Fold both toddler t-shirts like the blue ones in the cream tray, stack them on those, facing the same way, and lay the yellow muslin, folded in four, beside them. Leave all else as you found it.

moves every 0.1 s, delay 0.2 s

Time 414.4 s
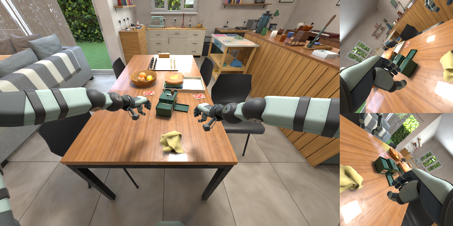C543 R534605352488596524460474588020t513524604i517556604m503557605r490558603e595534274 L472604365516596521446527420027t512480604i518441605m503441605r489440602e413536282 E500542

R490513487496493498500 L516511497497513504500
R490513488496494498500 L516512497497514504500
R490513489496494497500 L516512497497514503500
R490513489497494497500 L515512497497514503500
R490513490497494498500 L515512497497514503500
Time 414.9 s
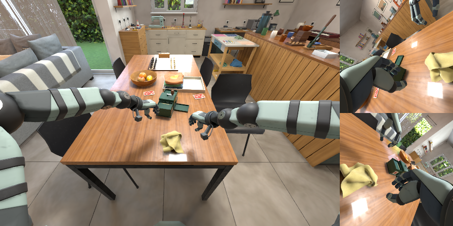C543 R529612346490598515448482584024t512521604i517558606m503558605r490558603e592534277 L480610364513598512426517435028t512481604i518440605m503441605r489440602e420539289 E500542

R490514491496494498500 L516512497498513504500
R490515492496495497500 L516513498498513504500
R490515492497495497500 L515513498498514503500
R489515492498495498500 L514514497499514503500
R489515492497495498500 L514514497499514503500
